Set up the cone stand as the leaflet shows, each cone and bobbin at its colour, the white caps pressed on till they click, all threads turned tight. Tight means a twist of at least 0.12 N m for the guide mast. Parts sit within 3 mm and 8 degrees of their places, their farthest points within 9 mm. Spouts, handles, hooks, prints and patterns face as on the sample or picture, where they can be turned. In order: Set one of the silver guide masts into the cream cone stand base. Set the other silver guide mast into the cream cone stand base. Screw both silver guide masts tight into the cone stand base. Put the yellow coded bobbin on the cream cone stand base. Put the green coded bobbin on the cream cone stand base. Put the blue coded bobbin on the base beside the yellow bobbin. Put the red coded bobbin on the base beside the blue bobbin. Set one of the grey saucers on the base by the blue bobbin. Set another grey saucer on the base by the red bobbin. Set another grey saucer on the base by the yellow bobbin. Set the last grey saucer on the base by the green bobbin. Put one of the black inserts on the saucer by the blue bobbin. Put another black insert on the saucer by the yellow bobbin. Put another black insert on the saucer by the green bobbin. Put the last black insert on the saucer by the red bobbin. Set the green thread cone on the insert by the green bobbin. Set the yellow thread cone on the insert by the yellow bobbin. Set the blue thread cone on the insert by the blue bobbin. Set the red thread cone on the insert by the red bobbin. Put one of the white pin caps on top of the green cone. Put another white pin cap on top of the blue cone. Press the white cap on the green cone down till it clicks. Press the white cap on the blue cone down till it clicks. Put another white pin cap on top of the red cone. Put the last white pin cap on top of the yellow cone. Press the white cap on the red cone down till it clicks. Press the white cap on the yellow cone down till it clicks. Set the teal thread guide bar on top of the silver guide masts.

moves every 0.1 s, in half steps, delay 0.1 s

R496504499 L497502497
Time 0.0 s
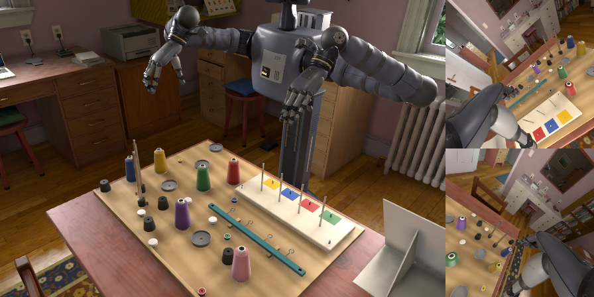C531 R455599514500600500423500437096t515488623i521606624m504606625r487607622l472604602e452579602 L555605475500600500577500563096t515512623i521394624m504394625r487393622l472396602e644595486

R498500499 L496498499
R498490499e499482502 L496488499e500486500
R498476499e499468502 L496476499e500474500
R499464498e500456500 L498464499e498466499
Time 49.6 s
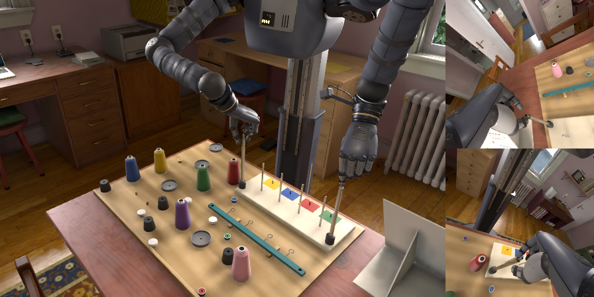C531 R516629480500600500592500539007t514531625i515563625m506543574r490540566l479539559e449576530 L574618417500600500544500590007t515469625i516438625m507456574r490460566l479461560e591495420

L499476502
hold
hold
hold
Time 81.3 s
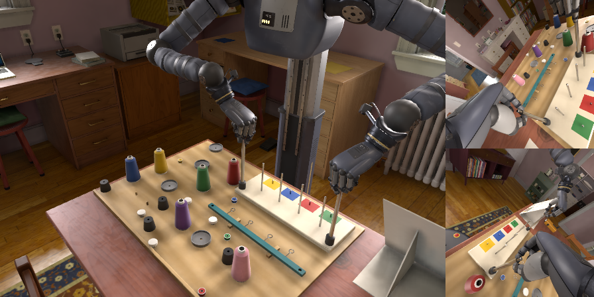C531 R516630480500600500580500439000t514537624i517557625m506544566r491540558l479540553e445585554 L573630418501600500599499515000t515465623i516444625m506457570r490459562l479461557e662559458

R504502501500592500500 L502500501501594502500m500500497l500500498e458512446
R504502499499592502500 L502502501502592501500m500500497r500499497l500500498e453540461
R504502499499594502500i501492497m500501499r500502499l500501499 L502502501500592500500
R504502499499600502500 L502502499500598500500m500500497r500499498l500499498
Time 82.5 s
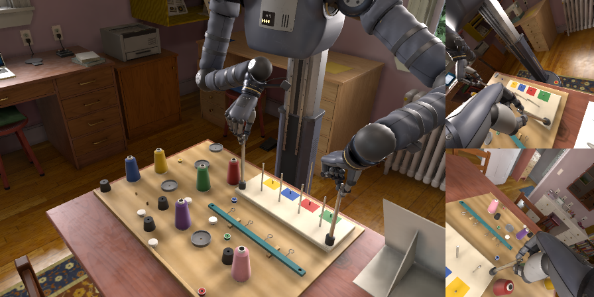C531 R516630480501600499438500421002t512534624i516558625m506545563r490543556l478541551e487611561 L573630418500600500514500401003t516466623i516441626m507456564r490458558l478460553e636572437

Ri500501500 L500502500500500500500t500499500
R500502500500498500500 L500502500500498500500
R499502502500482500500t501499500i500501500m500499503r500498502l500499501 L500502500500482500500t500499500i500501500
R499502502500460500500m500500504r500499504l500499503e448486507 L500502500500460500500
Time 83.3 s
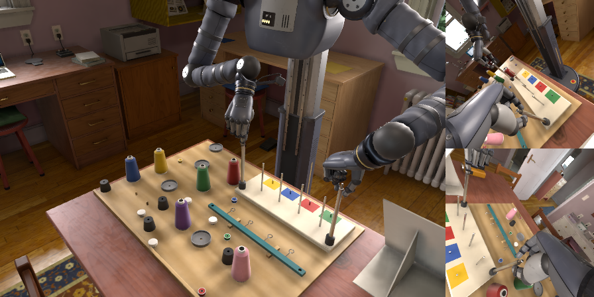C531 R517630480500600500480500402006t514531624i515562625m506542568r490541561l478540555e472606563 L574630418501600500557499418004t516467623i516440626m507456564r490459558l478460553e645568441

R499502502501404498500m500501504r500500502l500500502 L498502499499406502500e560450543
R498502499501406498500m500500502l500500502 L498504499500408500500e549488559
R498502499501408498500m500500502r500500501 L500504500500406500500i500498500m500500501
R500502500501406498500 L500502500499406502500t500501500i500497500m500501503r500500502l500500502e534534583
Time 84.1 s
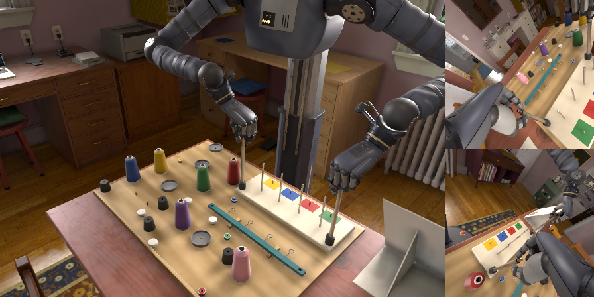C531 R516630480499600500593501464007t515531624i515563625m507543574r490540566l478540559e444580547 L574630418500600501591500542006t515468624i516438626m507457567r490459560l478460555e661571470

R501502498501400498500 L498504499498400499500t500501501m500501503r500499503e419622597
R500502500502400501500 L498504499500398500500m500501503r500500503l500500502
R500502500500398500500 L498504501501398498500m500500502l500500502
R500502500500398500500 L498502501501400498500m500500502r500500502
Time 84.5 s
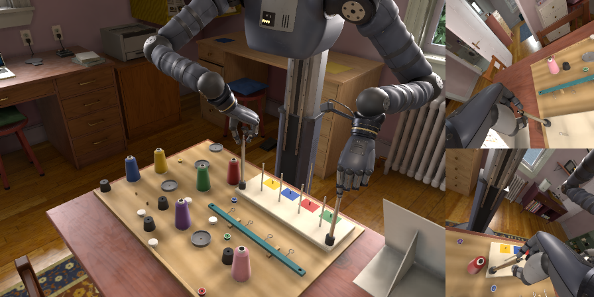C531 R516630480500600500593500536007t515531624i515563625m507543574r490540566l478540559e449575530 L574630417499600500539500592006t515469624i516437626m507458570r490459563l479460557e646595490

R500502500500410500500t500504501i500497501 L495504503501408498500t500495500i501506500m499498503r500501502l500501502
R501502498502430501500 L495504503502428499500r500501502
R500502500502452501500t500504500i500496500 L495502503502452499500t500499500i500506500e435524495
R500502500500476500500t500506500i501493500 L496504501501476498500i500506500m500500501e475508484
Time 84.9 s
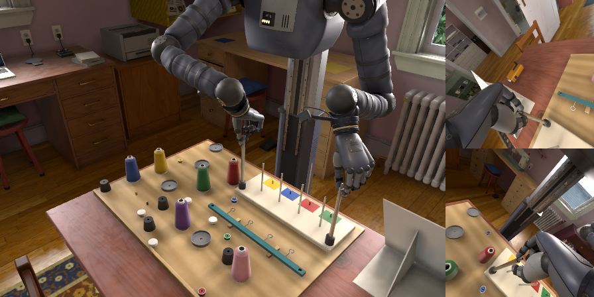C531 R516630480500600500552500585003t515533625i515561626m507543574r490540566l478540559e458572515 L574630418499600500474500597003t514467625i516442626m506457573r490460565l478461559e621609497

R500504500499502502500t500506500i500498500 L496504501501504498500
R500504500499532502500t500502499i500497499 L496504501501534498500t501493498i501505498e548482487
R500504500500564500500t500504498i501492497r500500499 L498504501502564501500t501488497i501508496m500500497r500500498l501499498
R500504500498590499500t501508497i502487496m500500497r500500497l501500498 L498504501502590501500t501485496i502511495r500500497
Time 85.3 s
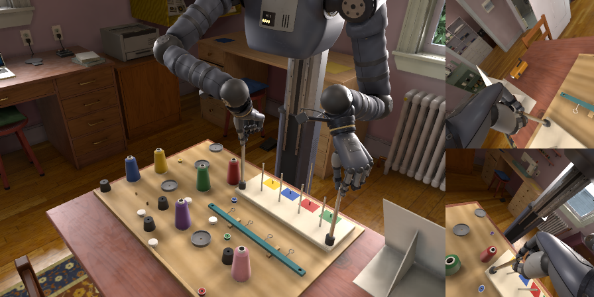C531 R517630480499600500551500586000t515537625i515560626m507543574r490540566l478540559e458571515 L574630417500600500475500597002t515467625i516445627m506457574r490460566l478461559e622609495

R500502500498606499500t502511497i502487496e446518584 L498502501500606500500t501487496m500500497l501499497
R498502499500612500500t502512496m500500497r500500497l501500497 L500502500499612502500m500500497r500500497
R498502499501612498500m500500497r500500497 L500502500501612502500i502512495m500500497r500500497l500500498
R500502500498608499500m500500497r500500497l500500498 L500502500501608502500m500500497r500500497l500500498
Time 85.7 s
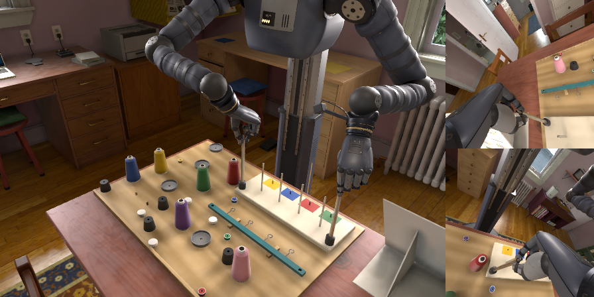C531 R517630480499600501596501529000t514536625i516557626m507543571r490540563l479540557e448576531 L574630418501600500546500589000t515465624i516444626m506456571r490460563l479460556e649592487

R500502500498602499500m500500497r500500497l500500498 L500502500500602500500
R500502500499594498500e504538578 L500502500500594500500t500489497m500500497r500500497l500499498
R500502500501588498500t503512496m500500497r500501497l500501498e522552571 L501502498502590501500e499400398
R502502501500588500500 L501500498501588502500
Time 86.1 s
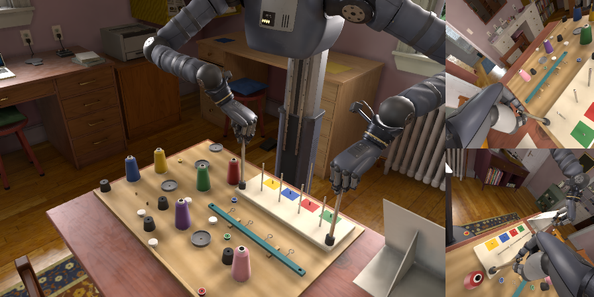C531 R516630480500600500590500456000t514536624i516557626m507544568r490540560l479540554e444582550 L574630418501600500594499534000t515465624i516444626m506456567r490460560l479460554e662563463

R502502501499590502500m500500497r500501498l500501498 L501500498499590502500m500500497r500499498l500499498
R502502501500590500500 L499502498499590502500
R502502499500588500500m500501498r499501498l500501498 L501500498502588501500
R502502499500584500500 L501500498502586501500t499489497m500499499r499499499l500500499
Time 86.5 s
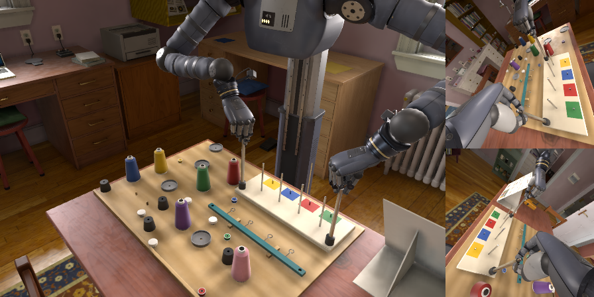C531 R516630480501600500544500410000t514536624i516557626m507544565r490541557l478541552e453593562 L573630418501600500595499469000t515465624i516444625m506456564r491459557l478458552e657556448

R502502499499590502500 L501502498502590501500
R504502499501600502500i502490496m500501499r500502499 L501502498500602500500
R504502499502600501500 L501500498500600500500r500498500
R503502497502582501500e595534474 L499500496500582500500
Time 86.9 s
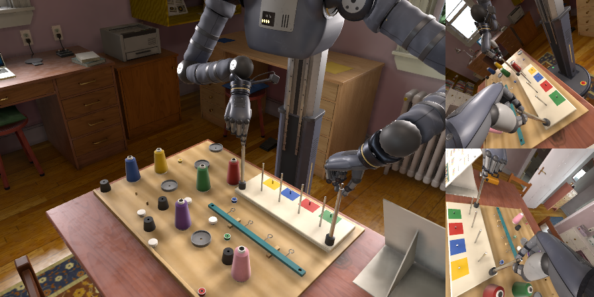C531 R516630480501600499478500402000t514536625i516556626m507545563r490542556l478542551e473606565 L574630418500600500555500417000t515465624i516443625m506455563r490458556l478458551e645567441

R505502497501554502500t503507498i501495498r500499500 L499500496501556498500t499494498i501507498r500499500
R505502497501526502500t501501500i499500500 L499500498501528498500t499500500i500501500r500501500
R502502499502510501500t501499500i499502500 L499500498500510500500t500502500i500499500
R502502499t501498500i499503500 Lt500503500i500499499
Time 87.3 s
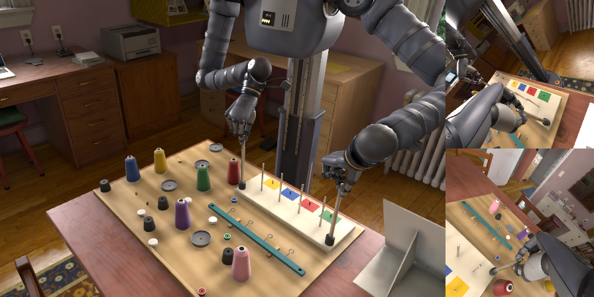C531 R516630480500600499440500420001t512535625i516557625m507546563r490542556l478542551e487611562 L574630418500600500516500401001t515464624i516442626m506455563r490457556l478458551e636571437

Rt502497500i500504500 Lt500504500i500498499
Rt502496500i500505500m500500502r500499502l500499501 Lt500504500i500498499
Rm500497504r500499506l500499503 Li499498500
R500502500500496500500t501499500m500499504r500499505l501498506 L499502502501498498500
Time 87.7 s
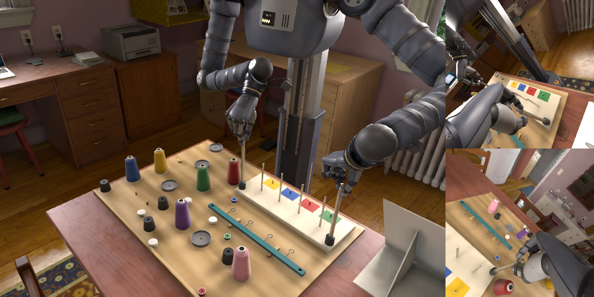C531 R517630480500600500438500421007t514531625i516561625m507546563r490542556l478541551e488611562 L574630418500600500515500401007t515468625i516439625m506455563r490458556l478458551e636571437

R500502500500476500500m499499507 L499502502501478498500m500500501l500500501
R500502500500452500500r500500502l500500502 L500502500500454500500m500499503r500501504l500501501
R499502502500424500500t500501500m500501504r500500502l500500502e408470514 L500502500500424500500m500501506l501502505
R499502502500404500500i499499500m500500502r500500502 L499502502500404500500m500503506r500501507l501501504
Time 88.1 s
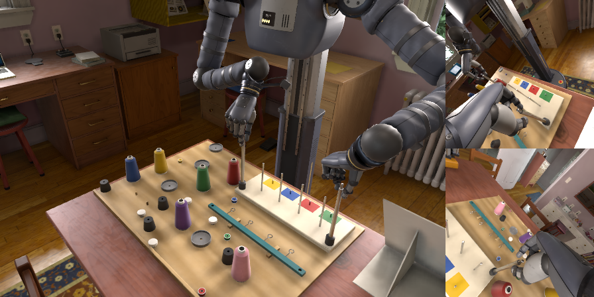C531 R517630480500600500453500412008t515530625i516563625m506543571r490541561l479540556e482610563 L574630418501600500531500405009t515470624i515437626m506455564r490458557l478459551e639570438

R498502501500404500500m500500502r500500502 L499502502499404502500m500501506l501502504
R499502502501410498500r500500502l500500502 L500502500499410502500m500500505r500501504l501502503
R500502500501416498500m500500502r500500502e413436482 L500502500500414500500r500500502
R498502499501418498500 L498502499500418500500m500500502r500500502l500500502e543464538
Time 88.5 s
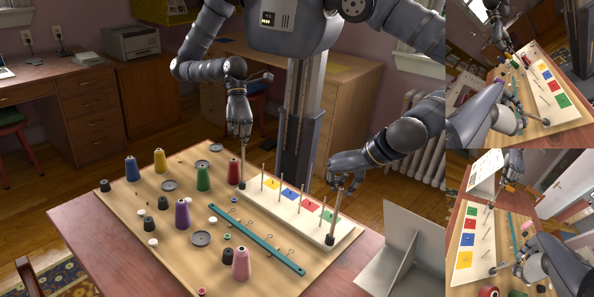C531 R517630480499600500520501402007t515531625i515563626m506544573r490541564l478539558e461600564 L574630418501600500584500446008t515470624i515437626m506457572r490460564l479461557e653559445

R498502499501418498500r500500501 L498502499499420502500m500500501e539514564
R500502500501414498500 L500502500499416502500e536546584
R500500500501410498500 L501502502500410500500l500499501e520584606
R500500500501404498500e478454433 L499502502500404500500e497612620
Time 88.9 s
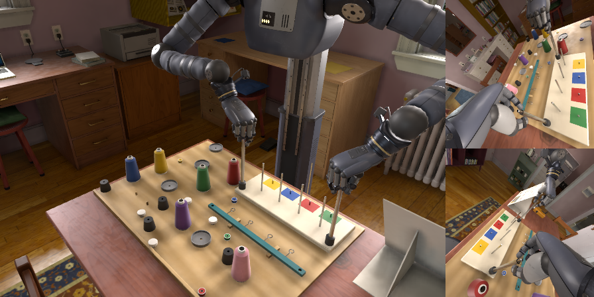C531 R517630480499600501573501431007t515531625i515563626m506544574r490541566l478540559e447586556 L573630418500600501600500504008t515470624i515437626m506457574r490460566l479462559e661559457

R501502498501398498500 L500504500498398499500
R501502498501394498500 L501504498499396498500e444622611
R499502498501392498500 L499502498501392498500
R498502499500392500500 L496502499500390500500
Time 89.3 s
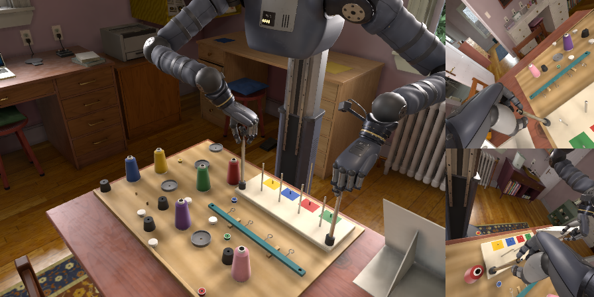C531 R517630480500600500600500498007t515531625i515563626m506544574r490541566l478540559e445578540 L574630418500600500572500570008t515470624i515437626m506457574r490460566l478461560e656583482

R500502500500390500500 L496502501500390500500
R500500500500390500500 L495504503501390498500
R500502500502390501500 L495504503502390499500e359568512
R501502498501398502500t500506500i500495500 L495504503502400499500t501495500i501506500e395542475
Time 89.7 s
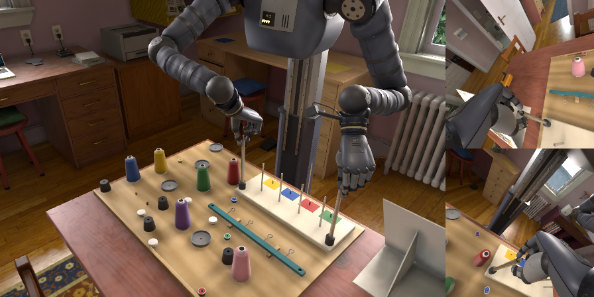C531 R517630480501600500571500571007t515531625i515563626m506544574r490541566l478540559e454574521 L574630417499600500498500600008t515470624i515437626m506457574r490460566l479461560e629606497

R501502498499420502500 L496502501501420498500e435520453
R501502498499446502500t501506500i501494500 L496502499501446498500t500495500i501506500
R500504500499472502500t500506500i500499500 L496502501501472498500t500500499i501506500
R499504502500498500500t500506499i500499499 L496504501502500499500i500506500
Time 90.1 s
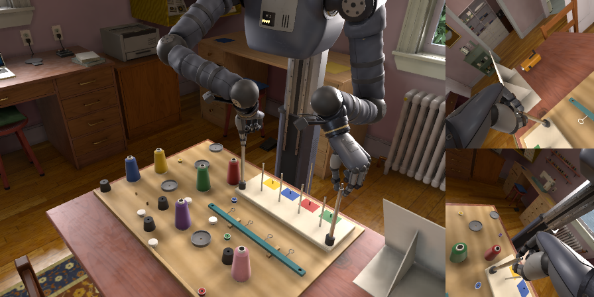C531 R517630480500600500518500598001t515536625i515560626m506544574r490541566l478540559e463569510 L574630418499600499442500581003t515467625i516443626m506457574r490460566l479461560e613612492

R500504500500530500500t500504498i501493498 L496504501502530499500t501495499i501504498
R500504500500560500500t501507497i502488497m500500497r500500498l501500498 L498504499501560498500t501491498i501508496m500500499r500500499l500500499
R499504502500588500500t502511496i503484495r500500497e455518553 L499504502500588500500t501487497i502511495m500500497r500500497l501500497
R499504502500606500500m500500497l501500497 L499502502500606500500t501487496i502512495
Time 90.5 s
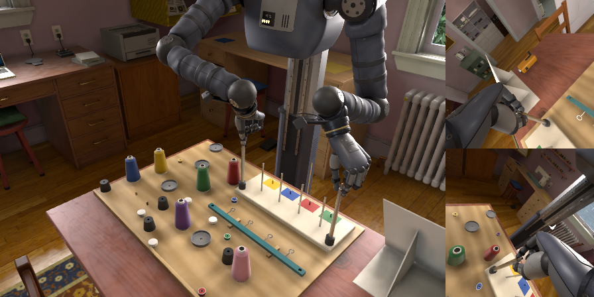C531 R517630480500600500536500593000t515538624i516559626m506544574r490541565l478540559e461571512 L574630417500600500458500591001t515466624i516445626m506457574r490460566l478461559e619610492

R498502499500612500500t502512496i502487496m500500497r500500497 L500502500500612500500m500500497r500500497l501499497
R498502499500612500500i501488496m500500497r500500497l501500498 L500502500501614502500m500500497r500500497l501500498
R500504500498614499500t503512496m500500497l500500498e452518596 L500502500501614502500m500500497r500500497l500500498
R500504500498610499500m500500497r500500497l500500498 L500502500499610502500m500500497r500500497l500500498
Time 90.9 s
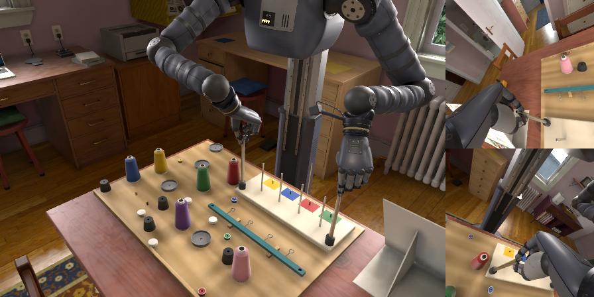C531 R516630480499600501592500540000t514537624i516558626m506544570r490541561l479540556e450576529 L573630418501600500536499593000t515465624i516445625m506456570r490460562l479460556e648593487

R500502500498602499500 L500502500499602502500
R500502500499594498500m500500497r500501497l500501498 L501502498502594501500t500489497m500500497r500499497l500499498e535358383
R502502499499586498500e510542572 L501502498502586501500
R502502501500580500500t504513496i502489496m500500497l500501498e526554566 L501502498500580500500m500500497l500499498
